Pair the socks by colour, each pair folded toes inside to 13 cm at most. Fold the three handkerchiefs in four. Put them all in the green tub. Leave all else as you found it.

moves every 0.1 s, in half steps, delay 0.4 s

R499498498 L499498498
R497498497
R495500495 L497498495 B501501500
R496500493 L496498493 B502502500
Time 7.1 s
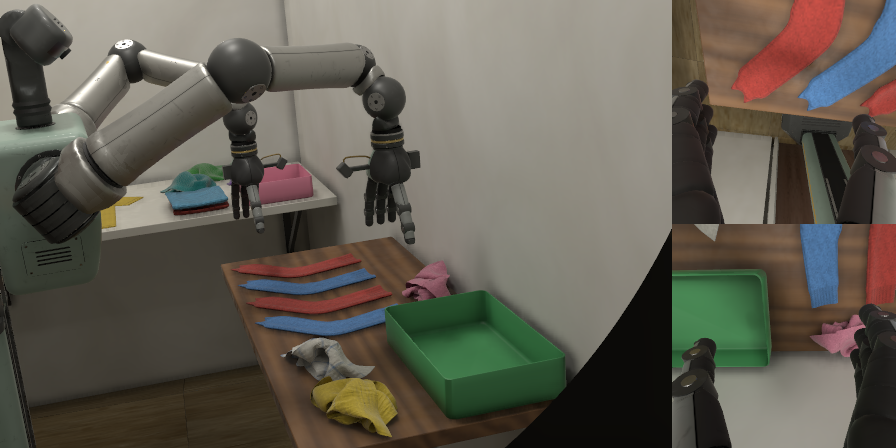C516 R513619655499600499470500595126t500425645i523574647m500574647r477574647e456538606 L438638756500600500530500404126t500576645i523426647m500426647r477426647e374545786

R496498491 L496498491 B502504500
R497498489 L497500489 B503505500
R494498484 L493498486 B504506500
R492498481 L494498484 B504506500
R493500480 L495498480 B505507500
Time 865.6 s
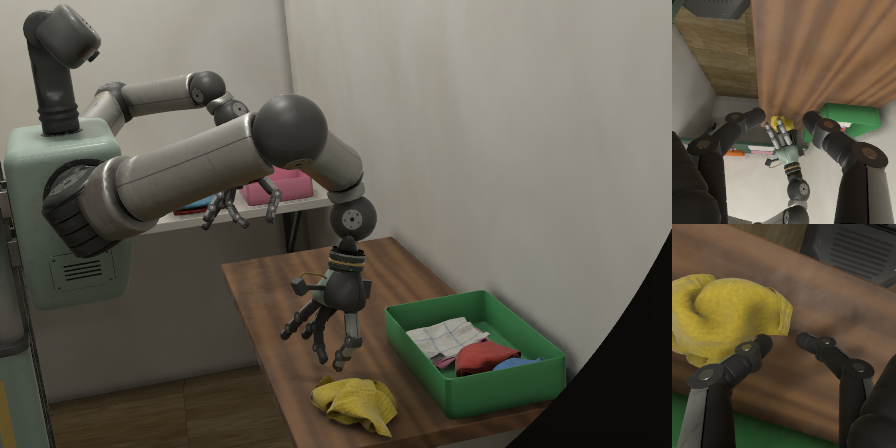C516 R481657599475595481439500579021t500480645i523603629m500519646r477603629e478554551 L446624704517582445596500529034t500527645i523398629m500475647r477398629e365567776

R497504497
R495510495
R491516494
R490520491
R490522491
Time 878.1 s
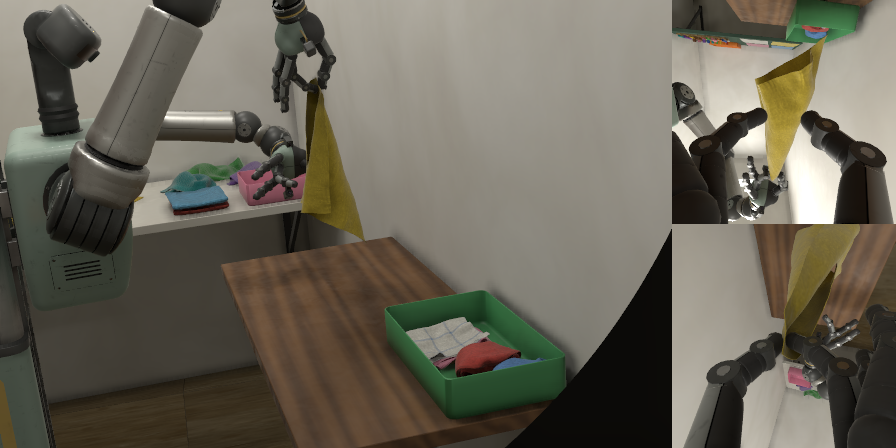C516 R484556688521590539408531477000t500492646i523578645m500508648r477578645e444507588 L471613731529521407596500530031t500525645i523398629m500477647r477398629e368580777

hold
hold
hold
hold
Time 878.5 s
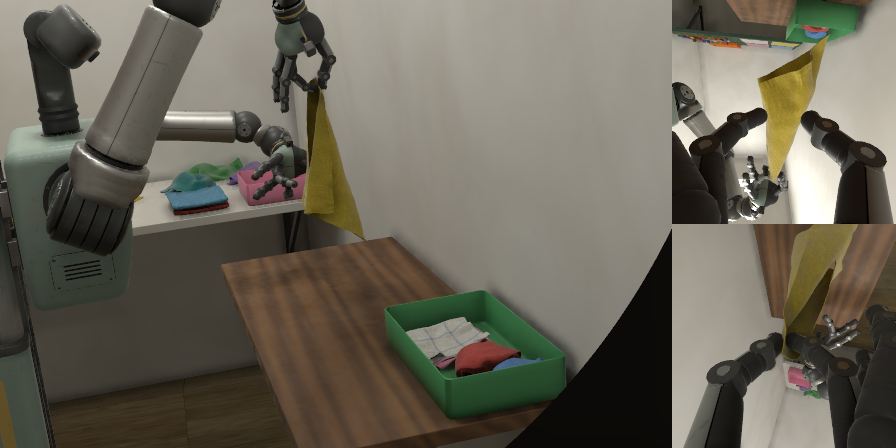C516 R484556688521590539408531477000t500492646i523578645m500508648r477578645e444507588 L471613731529521407596500530031t500525645i523398629m500477647r477398629e368580777

hold
hold
hold
hold
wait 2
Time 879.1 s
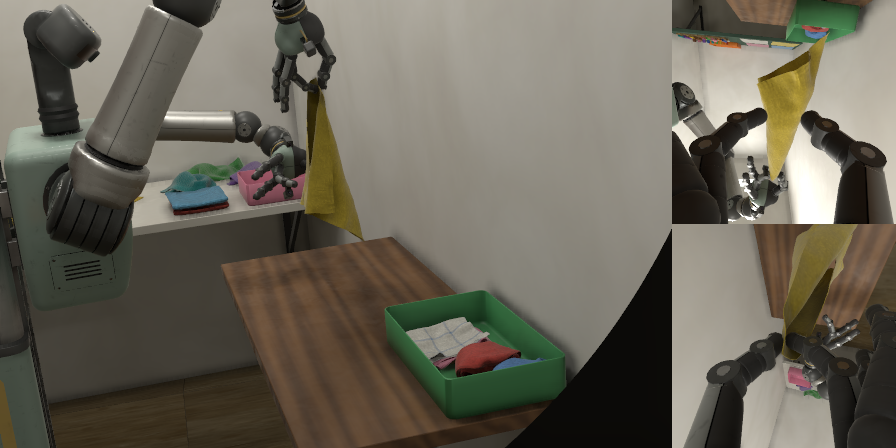C516 R484556688521590539408531477000t500492646i523578645m500508648r477578645e444507588 L471613731529521407596500530031t500525645i523398629m500477647r477398629e368580777

hold
hold
hold
R499498498500502500500 L499498498498500499500
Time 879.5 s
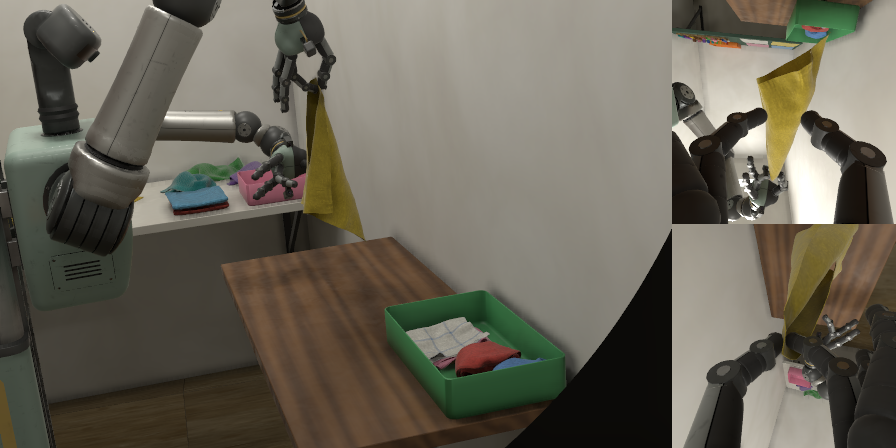C516 R484556688521590539408531477000t500492646i523578645m500508648r477578645e444507588 L471613731529521407596500530031t500525645i523398629m500477647r477398629e368580777

R499498496 L499498496
R499500496501506502500
R499500496501508502500 L498498493
R500500494501510502500 L500498494501498498500
R498498493503512503500 L500498494499498498500
R497498495503514503500 L500498494498498499500
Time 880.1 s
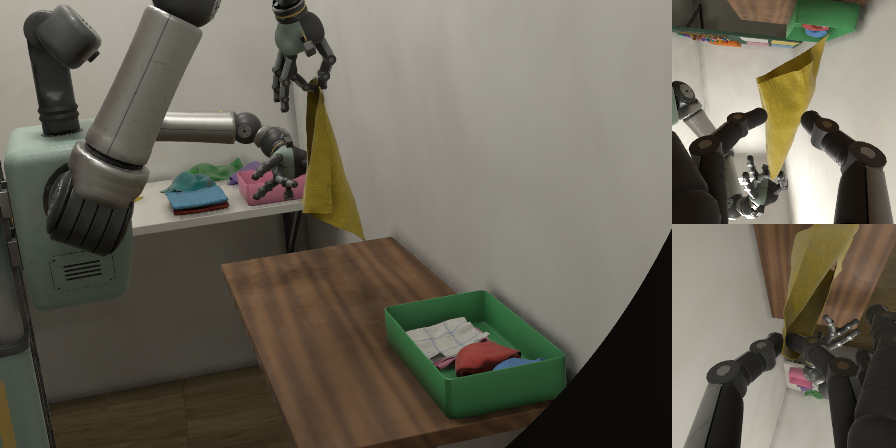C516 R484556688521590539407531478000t500492646i523578645m500508648r477578645e444507588 L471613731529520406596500530031t500525645i523398629m500477647r477398629e368580777

R500500494503516503500 L500498492498498499500
R500500494503518505500 L500498492
R500500494503520505500 L500500492498498499500
R500500494505520505500 L500500492498498499500
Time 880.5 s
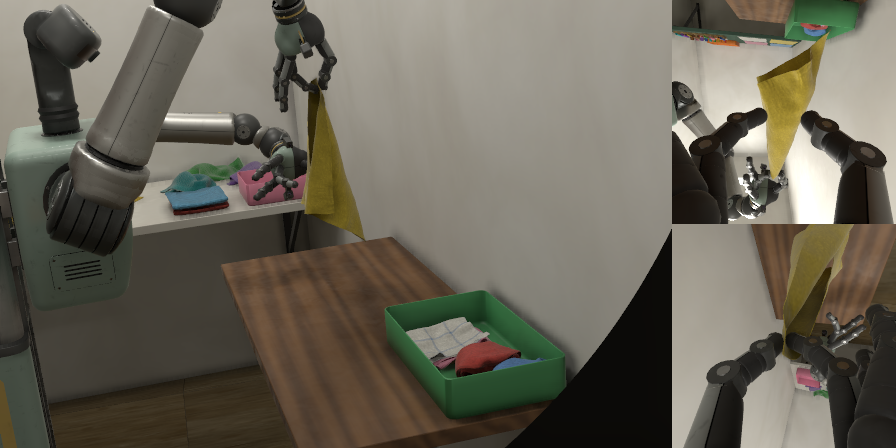C516 R484556688522590538405529487000t500492646i523578645m500508648r477578645e444507588 L471613730530519407595500531031t500525645i523398629m500477647r477398629e367581777

R498500493505520505500 L500498492496498499500
R500500492505522505500 L501498490497498497500
R500500494505524505500 L501500490
R498500493504526507500 L501498490498496499500
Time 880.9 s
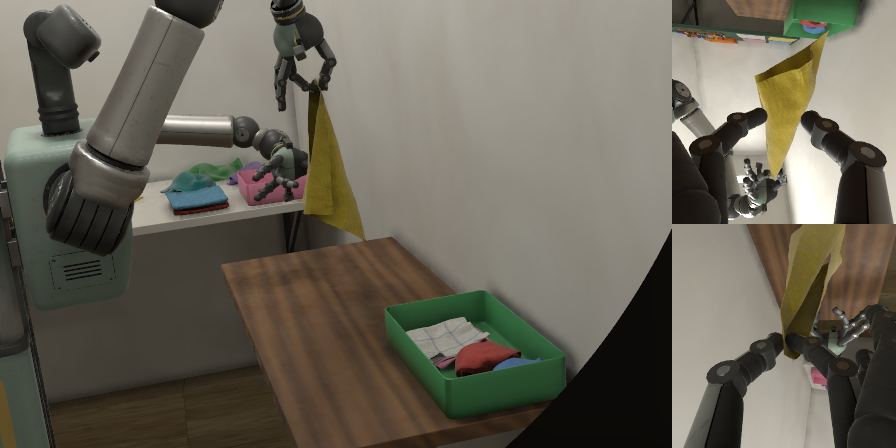C516 R484557687525590537403526501000t500492646i523578645m500508648r477578645e445508588 L472614729531518407595500532031t500525645i523398629m500477647r477398629e366582777

R498498493504526507500 L501498490496496499500
R500498492505526505500 L501500490496496499500
R500500492505526505500 L501498490
R500502492504528507500e497498510 L501500488497498497500
